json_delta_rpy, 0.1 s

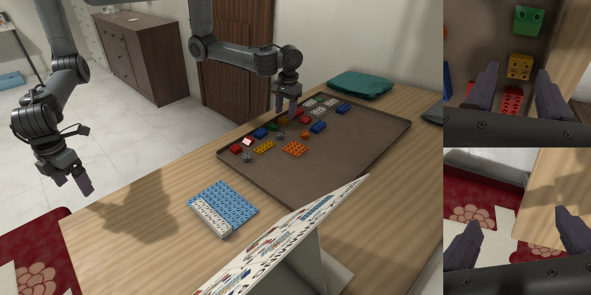R 483 -180 78, 0 0 -100, 50 87 -1, 94. L 189 498 51, 0 0 -100, -83 -56 0, 48. Base. Camera 1018 210 560, -79 3 -61, 10 99 -7

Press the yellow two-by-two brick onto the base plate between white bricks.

{"left": {"position": {"x": 0.3, "y": 0.0, "z": -3.5}}}
